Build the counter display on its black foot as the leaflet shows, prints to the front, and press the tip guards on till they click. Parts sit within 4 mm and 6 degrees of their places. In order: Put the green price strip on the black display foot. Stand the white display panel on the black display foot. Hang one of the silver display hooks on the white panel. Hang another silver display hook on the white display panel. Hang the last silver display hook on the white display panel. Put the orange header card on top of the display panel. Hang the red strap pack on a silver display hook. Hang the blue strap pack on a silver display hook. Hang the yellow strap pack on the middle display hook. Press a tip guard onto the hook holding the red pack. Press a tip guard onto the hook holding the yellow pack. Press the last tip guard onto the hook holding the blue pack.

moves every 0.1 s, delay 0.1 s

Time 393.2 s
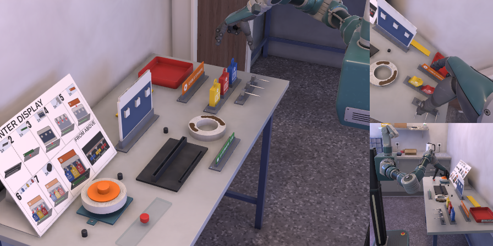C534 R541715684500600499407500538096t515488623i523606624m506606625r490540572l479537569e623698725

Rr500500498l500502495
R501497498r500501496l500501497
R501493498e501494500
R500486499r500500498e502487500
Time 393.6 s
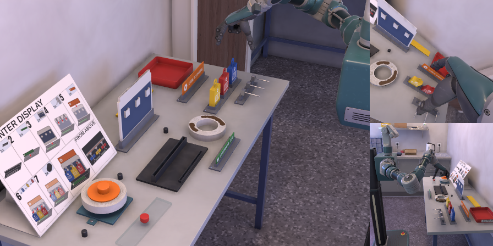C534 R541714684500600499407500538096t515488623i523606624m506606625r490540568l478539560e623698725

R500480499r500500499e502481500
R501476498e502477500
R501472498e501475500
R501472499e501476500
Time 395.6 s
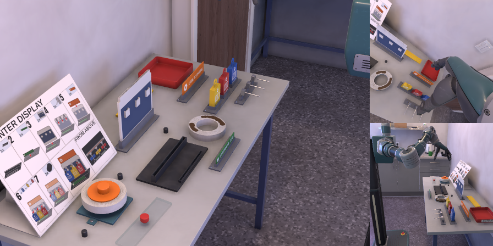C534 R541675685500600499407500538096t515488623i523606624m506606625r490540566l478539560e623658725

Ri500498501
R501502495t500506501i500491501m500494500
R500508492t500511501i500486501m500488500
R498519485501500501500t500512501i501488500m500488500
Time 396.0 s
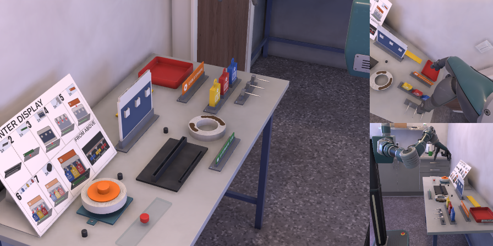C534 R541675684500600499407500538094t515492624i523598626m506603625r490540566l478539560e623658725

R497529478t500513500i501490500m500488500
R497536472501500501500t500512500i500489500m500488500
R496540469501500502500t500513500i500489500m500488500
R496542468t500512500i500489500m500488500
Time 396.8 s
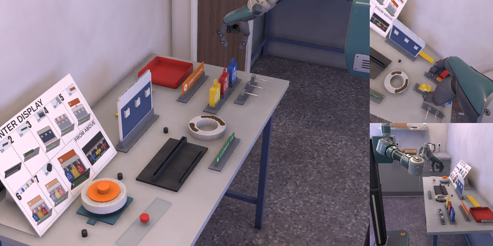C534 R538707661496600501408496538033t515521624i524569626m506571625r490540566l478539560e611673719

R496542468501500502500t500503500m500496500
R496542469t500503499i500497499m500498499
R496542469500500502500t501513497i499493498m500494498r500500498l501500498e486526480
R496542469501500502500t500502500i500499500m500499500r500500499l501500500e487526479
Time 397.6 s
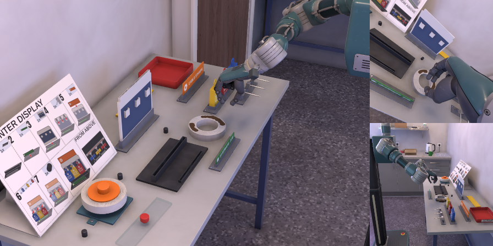C534 R534744635492600503408491538019t515530624i523564625m506564625r490540565l479539559e598697701

R497541471500500502500t500498500e494523474
R498539476e496520476
R498535483501501501500e499516481
R499527490e501511488
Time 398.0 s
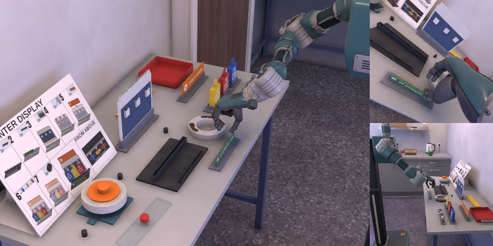C534 R532761624490599504408489539024t515527624i523566625m506566625r490540566l479539560e595707690

R500518495
R501510499
hold
hold
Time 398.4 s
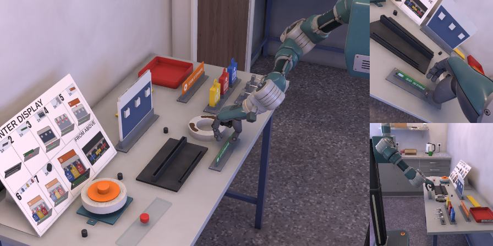C534 R532768623490599504409489539024t515527624i523566625m506566625r490540566l479539560e595710686

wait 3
R500499498
hold
R501499498
hold
hold
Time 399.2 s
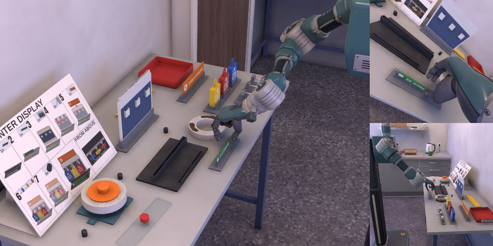C534 R532768623490599504409489539024t515527624i523566625m506566625r490540566l479539560e595710686

R500500499t500501500i500499500
R500503499t500505500i500495500m500495500
R501506499
R501512499499499500500t500505500i500494500m500495500
R501515499t500504500i500494500m500495500
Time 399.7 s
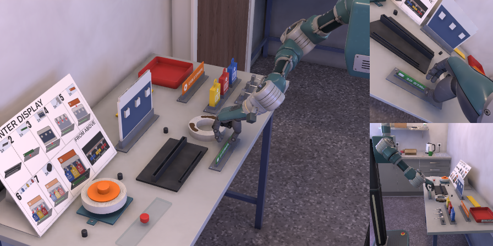C534 R532769623490599504409489539017t515531624i523562626m506562625r490540566l479539560e596711686

R501514499t500504500i500494500m500495500
R501510499t500504500i500494500m500495500
R501505499t500505500i500494500m500495500
Rt500505500i500495500m500495500
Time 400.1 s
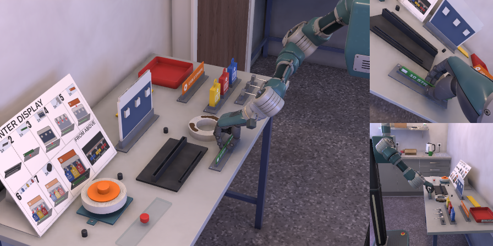C534 R532775623490599503408489539005t515535624i523555626m506556625r490540566l479539560e597713685

Rt500505500i500498499m500496500
Rt500505498i499496498m500499499l500500499
Rt501510496i498493497m500497497r500500497l500500497
Rt502515494i498493497m500495497l501500497
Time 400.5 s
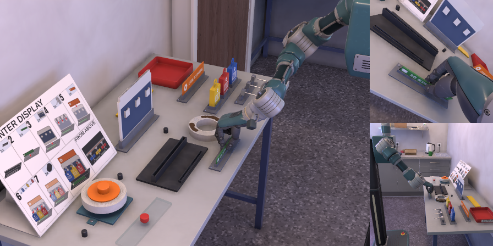C534 R532775623489599503408489538000t515537625i524552626m506552626r490540566l479539560e598713685

Ri499494497m500496498r500500497
Ri499495497r500500497l501501498
R501499499i499495497l500500498
R500497499r500500497l500500498
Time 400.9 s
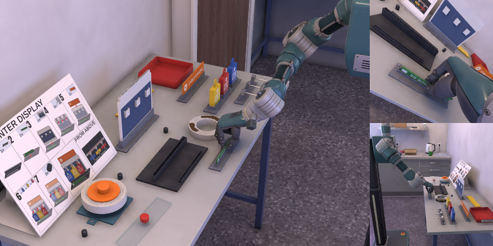C534 R532775623489599503408489539000t515537624i524550626m506551624r490540562l479540556e598713685

R500492499r500500497l500500498e496495503
R501488499
R501488498r500501497l500501498
R501490498
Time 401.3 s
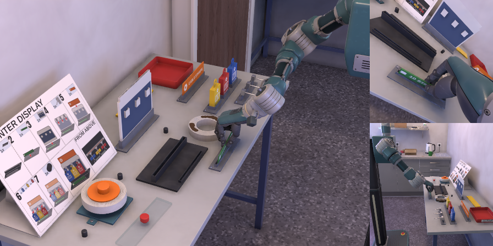C534 R532772623489599503408489539000t515538624i523549625m507552625r491540559l479540553e597711686

R500494499
Ri499497498r499501499l500501499
hold
hold
R495496494500501500500i499497498r500502499l500501499
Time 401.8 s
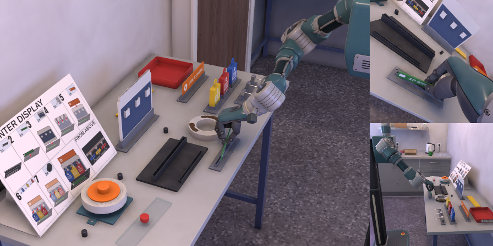C534 R532770623490599503408489538000t514538624i523549625m507552625r490542557l478541552e596711686

R489492489500503499500
R480486481500505498500
R472484475499506498500e473496471
R463485472499507498500
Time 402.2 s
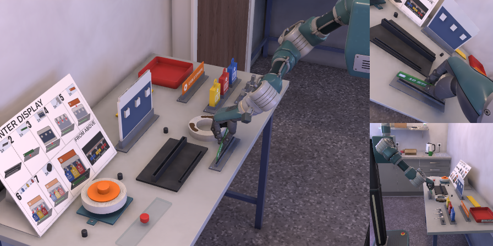C534 R529768620491600503409490541000t514538624i523549625m507552625r490543556l478542551e592711681

R459490472500508498500
R461498473500507498500
R466506476499506499500
R476513484499504500500
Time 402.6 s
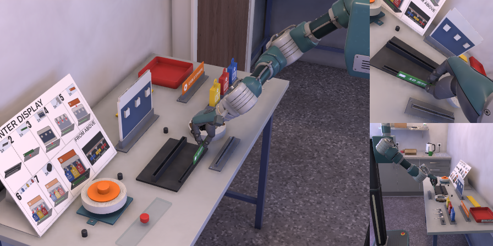C534 R511763607495600503415494552000t514538624i523549625m507552625r490543556l478542551e580709664

R486516491500502500500t504515494i499497498e494498479
R495515496e497499489
R499511498
R501506500
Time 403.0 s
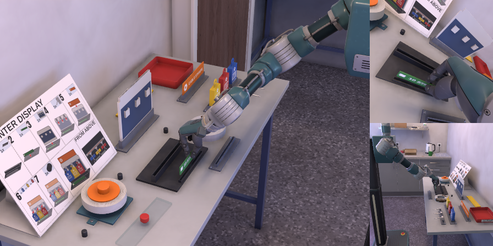C534 R503769603496600503417495555000t515538624i523549625m507552625r490543556l478542551e577708654

hold
hold
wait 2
R502500500
hold
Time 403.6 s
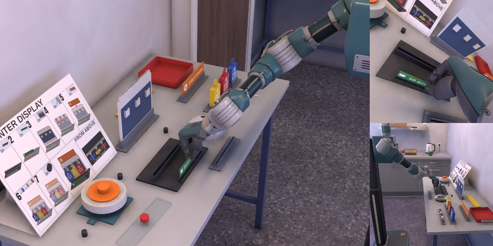C534 R503770603496600503417495555000t515538624i523549625m507552625r490543556l478542551e577709654

hold
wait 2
R501501500
R501502500500500501500
R501503500501500502500
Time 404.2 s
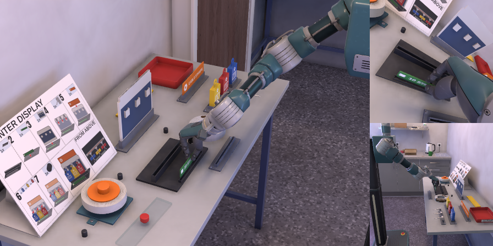C534 R504771603496600502417495555000t515538624i523549625m507552625r490543556l478542551e577709654

R501504499
R501505499500500501500
R501505499
R500505500
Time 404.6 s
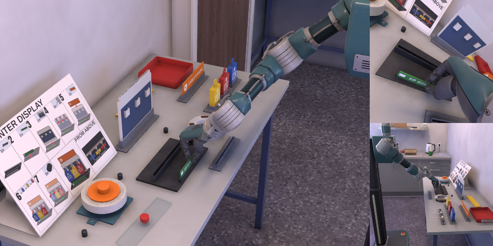C534 R504773603494600503417493555000t515538624i523549625m507552625r490543556l478542551e578710653

R500504500500500499500
R500503500
hold
R501501499
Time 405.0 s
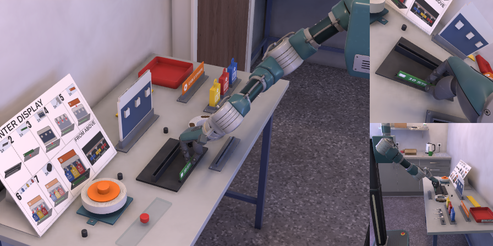C534 R504774603495600503417494555000t515538624i523549625m507552625r490543556l478542551e578710653

hold
hold
Rt503512496i501500500m499496498
Rt501504499i500499500m500499499
Rt500499500i500501500m500501500
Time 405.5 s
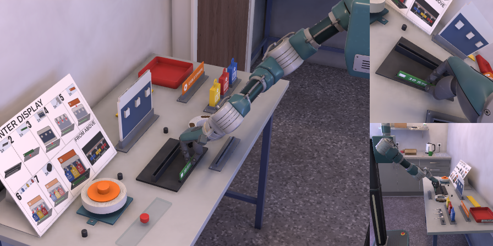C534 R504774603495600503417494555000t515538624i523550625m506553625r490543556l478542551e578710652

Rt500499500m500501500
Rt500498500i500502500m500502500
Rt500498500i500504501m500503500
Rt501495500i501510502m500506500r500499501l500499501
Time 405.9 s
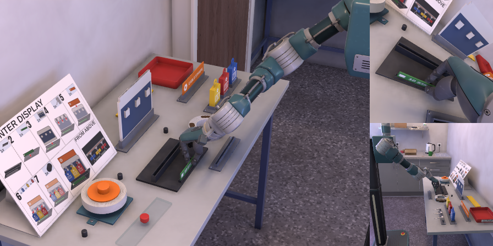C534 R504774603495600503417494555002t514535624i523549625m506554625r490543556l478542551e578710652

Rt501495500i500516500m500506501r500500503l501498504
Ri501514501r500499505l500499503
Rt500501500i501509500m500502500r500497505l501498505
Rt500503500i501501499r500498505l500500503
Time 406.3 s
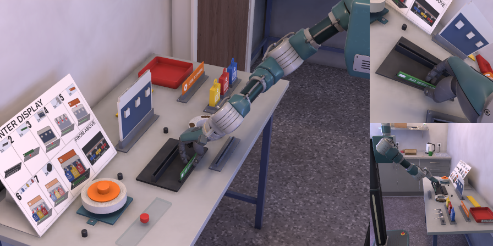C534 R504775603495600503417494555017t515529624i523561626m506561625r490543559l478541554e578710652

Ri500498499r500499504l500500503
Rr500500502l500500502
Rr500500502
Rr500500502
R501499500t500497500i500502500m500503500l501500501
R501496500t500493500i500506500m500507500
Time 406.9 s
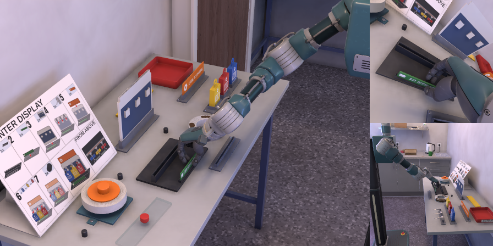C534 R504775603495600503417494555014t515532624i524562626m506561625r490540565l478540558e578710652

R500491500499500500500i500506500l500499501
R499483501l500499501
R497475505500499499500
R491469513500498500500
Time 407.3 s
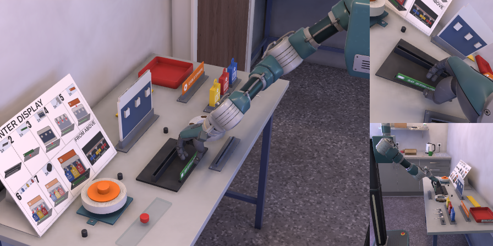C534 R503771603495600502417495555027t515526624i524568626m506568625r490540566l478539560e578710654

R484467521500497500500e491482521
R479467528500496500500e490479524
R476468532500496500500e492479524
R475469534500496500500
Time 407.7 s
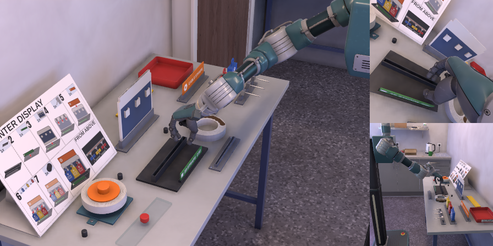C534 R497757611495600502414495551028t515525624i524568626m506568625r490540566l479539560e574703662

R474469534500496500500
R474469533500495500500
R474469533500495500500
R474469533500496500500
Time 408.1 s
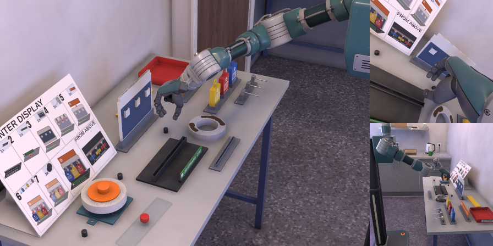C534 R486744626495600502411495546028t515525624i524568626m506568625r490540566l479539560e572695671

R473469533500497501500e493477511
R472470533500497501500e492476508
R471472532e491477502
R470478530500498500500
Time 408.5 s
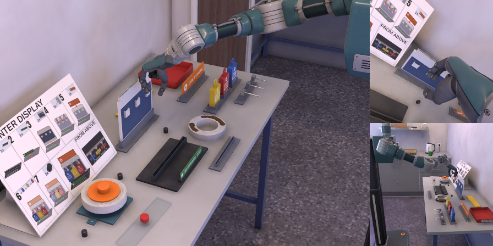C534 R474732641495600501409495541028t515525624i524568626m506568625r490540566l479539560e570685676

R470485527
R476497521500499501500
R484508513
R492513506
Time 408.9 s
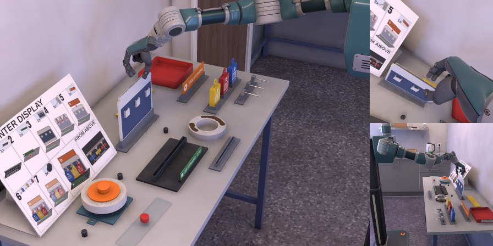C534 R461726653495600501408495539028t515525624i524568626m506568625r490540566l479539560e565678673

R498511501
R501507499
R501502498
R501500498500500500500
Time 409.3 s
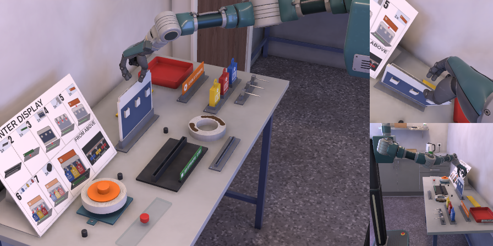C534 R459730655495600501408495539028t515525624i524568626m506568625r490540566l479539560e565679670

hold
Rt500504500i500496500m500498500
R501502498t500506500i500494500m500495500
R501505498t500506500i500494500
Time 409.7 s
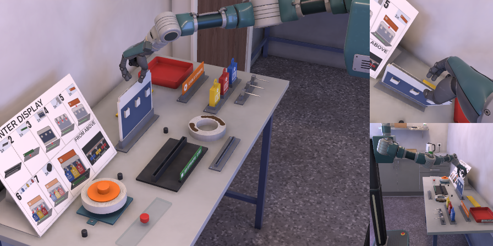C534 R459730655495600501408495539027t515526624i524567626m506568625r490540566l479539560e564679670

R501510499t500505500i500494500m500495500
R501514499t500504500i500494500m500495500
R502514498t500504500i500494500m500495500
R502510498t500505500i500493500m500495500
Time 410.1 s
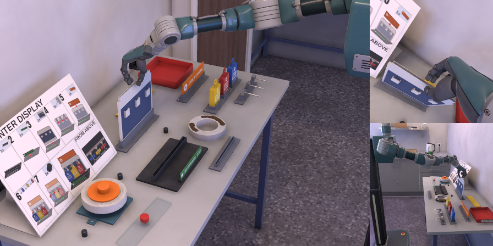C534 R458734655495600501408495539012t515533625i524559626m506561625r490540566l479539560e565681668

R501504499t500505500i500493499m500495500
R501501499t500500499i500498499m500495500
Rt500500499m500495500
Rt500504499i499497499m500500499
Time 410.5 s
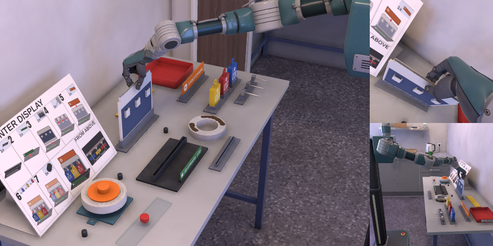C534 R459737655495600501408495539005t515535625i524554626m507555625r490540566l479539560e565682668

Rt501511498i499494499m500499499r500500499l500500499
Rt502516495i498492497m499496497r500500497l501500497
Rt502518494i497490496m499493497
Rr500500497l501501497
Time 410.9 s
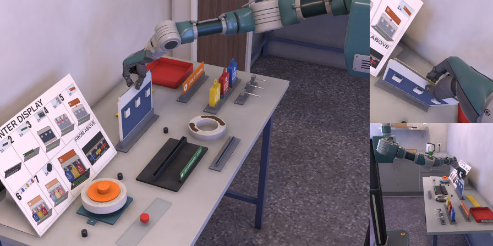C534 R459737655495600501408495539003t515537625i524554626m507555625r490540565l479539559e565682668

R501498499t501516494i498489496r500500497l501501497
R501497499r500500497
R501492499r500500497l500500498
R501487498
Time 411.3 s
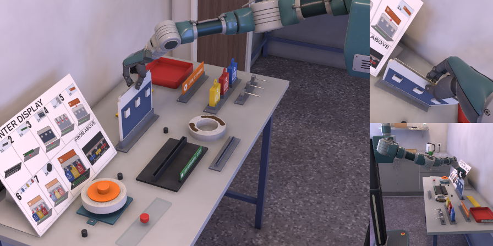C534 R458737655495600501408495539002t515537624i525554626m506554625r490540561l479540555e565682668

R501482498r500501497l500500498
R502481499
R502484499
R502489499r499501498l500501499
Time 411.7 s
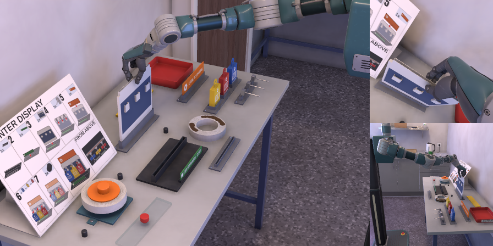C534 R458731655494600501408495539002t515537624i525554626m506554625r490541558l479540553e565680670

R501494498
hold
Ri497491497m499492496r500502499l500501499
hold
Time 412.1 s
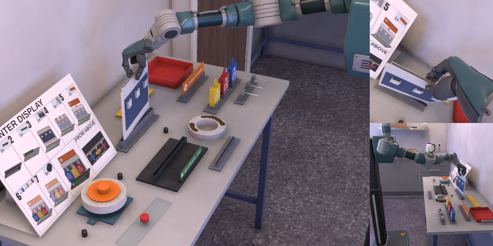C534 R459728655495600501408495539002t514537624i525553626m506555625r490542556l478541552e564679670

hold
hold
hold
R501498498
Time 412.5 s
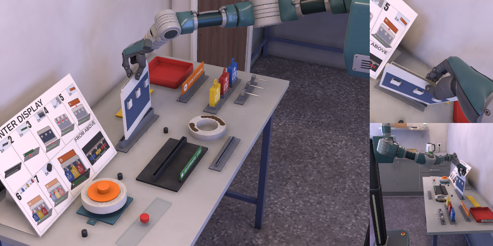C534 R459728655495600501408495539002t514537624i524553626m505555625r490543556l478542551e564679670

hold
hold
hold
R507496503501501500500e502498507
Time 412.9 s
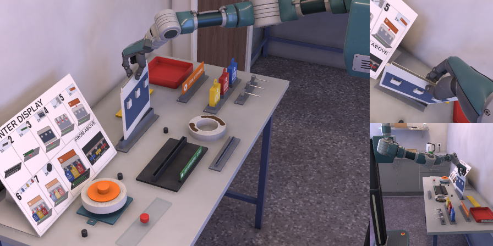C534 R458728654495600501408495539002t514537624i524553626m505555625r490543556l478542551e564679670

R514494508501502501500t503516495i497491496e507499519
R522490517500504501500
R527488521499504500500
R524489518500504500500
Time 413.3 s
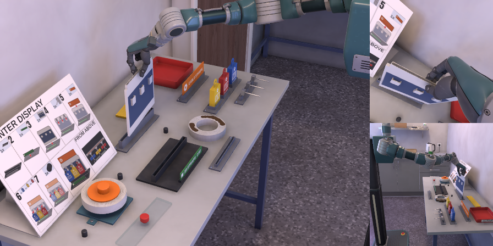C534 R463726658494600502409494542002t514537625i524553626m505555625r490543556l478542551e568679678

R517493511500503500500
R508496504
hold
hold
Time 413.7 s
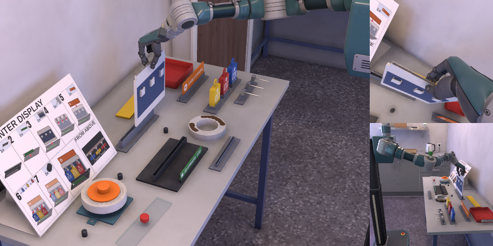C534 R471723664493600501411493545002t514537625i523553626m505554625r490543556l478542551e573680686

hold
hold
B498506499
B493516499
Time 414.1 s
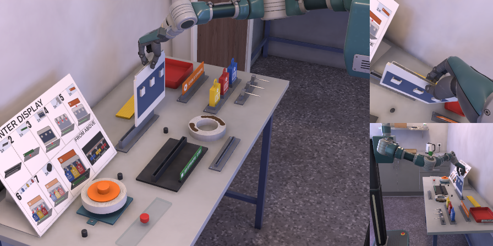C534 R470723664494600501411494545002t514537625i523553626m505554625r490543556l478542551e573680686

B488528498
B484539497
B481548496
B478555496
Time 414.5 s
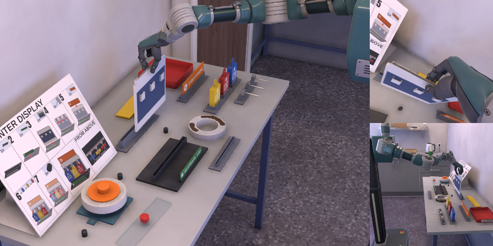C534 R471723654493600501411494546002t514537625i523553626m505554625r490543556l478542551e573680675

B476559496
B476561495
R502499500 B476560495
B477558495
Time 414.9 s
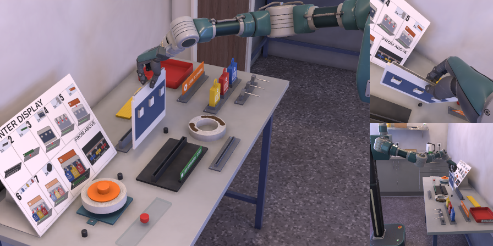C534 R472723629494600501412494547002t514537625i523553626m505554625r490543556l478542551e574680649

B479553496
B481547496
B484538497
B489528498
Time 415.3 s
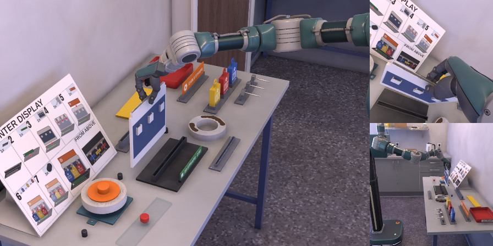C534 R472723606494600502413494548002t514537625i523553626m505554625r490543556l478542551e575680626

B494516499
hold
hold
hold
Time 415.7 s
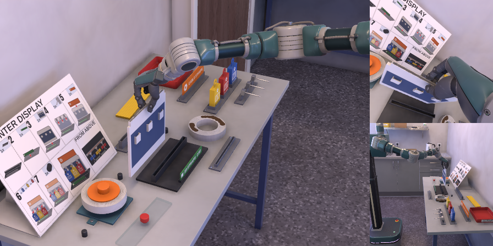C534 R472723598494600502413494548002t514537625i523553626m505554625r490543556l478542551e575680617

hold
hold
hold
hold
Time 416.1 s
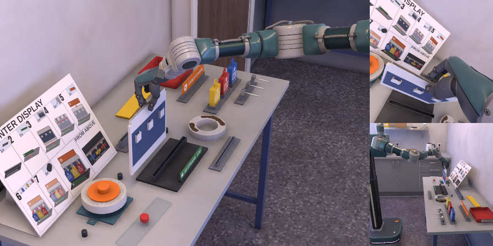C534 R472723599494600501413494549002t514537625i523553626m505554625r490543556l478542551e575680618

hold
R507497504
R515496510
R526496518
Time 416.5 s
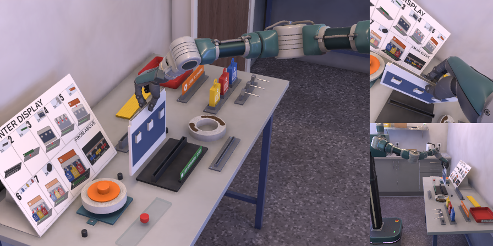C534 R473723599494600501413494548002t514537625i523553626m505554625r490543556l478542551e576680618

R533498523500501501500
R530504521
R522511514
R511512505
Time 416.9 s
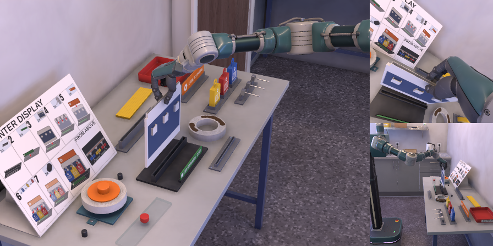C534 R485723609492600501413492549002t514537625i523553626m505554625r490543556l478542551e587683629

R504510500
R501505498
hold
R501499499
